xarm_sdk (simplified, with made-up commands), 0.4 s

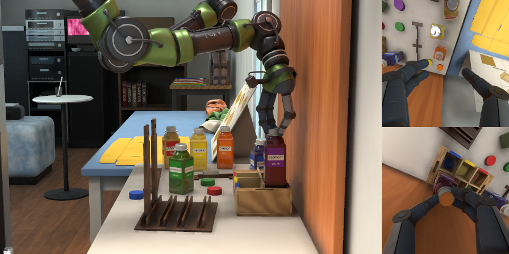R 644 -60 202, -3 6 -100, -52 85 7, 20, tips 0 -18 144, 12 19 146, -12 18 146. L 513 423 281, 0 0 -100, -17 98 0, 60, tips 0 39 146, 12 -38 147, -12 -38 147. Base. Camera 475 -1487 425, -2 99 -15, 100 2 0
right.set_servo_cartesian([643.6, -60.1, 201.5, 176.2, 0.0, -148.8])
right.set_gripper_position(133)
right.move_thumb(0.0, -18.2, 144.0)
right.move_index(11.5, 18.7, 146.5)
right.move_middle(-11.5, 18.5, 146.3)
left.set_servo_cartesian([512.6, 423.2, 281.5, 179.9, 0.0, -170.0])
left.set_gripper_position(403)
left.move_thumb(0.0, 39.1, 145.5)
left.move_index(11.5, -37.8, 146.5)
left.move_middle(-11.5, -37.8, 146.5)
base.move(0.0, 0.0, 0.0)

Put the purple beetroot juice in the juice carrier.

right.set_servo_cartesian([643.3, -59.0, 191.3, 176.2, 0.0, -148.8])
right.set_gripper_position(32)
right.move_thumb(0.0, 0.9, 136.0)
right.move_index(11.5, 0.4, 138.6)
right.move_middle(-11.5, 1.2, 139.3)
left.set_servo_cartesian([512.5, 423.2, 281.6, 179.9, 0.0, -170.0])
left.set_gripper_position(406)
left.move_thumb(0.0, 39.4, 144.9)
left.move_index(11.5, -37.7, 146.3)
left.move_middle(-11.5, -37.7, 146.3)
base.move(0.0, -0.2, 0.0)
